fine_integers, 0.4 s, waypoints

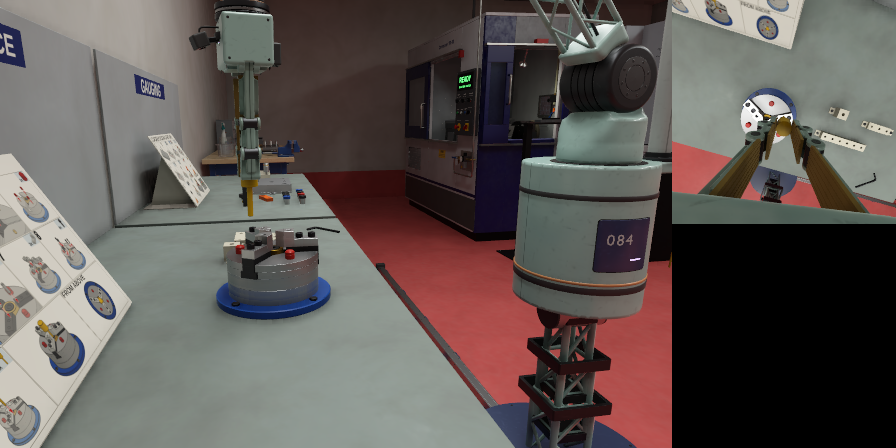R 151 -785 234, -1 -2 -100, -98 -17 1, 29. Camera 977 -755 307, -96 15 -22, 15 99 -1
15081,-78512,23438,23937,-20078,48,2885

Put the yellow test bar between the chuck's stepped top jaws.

19403,-75141,22639,24085,-20179,-21,1963
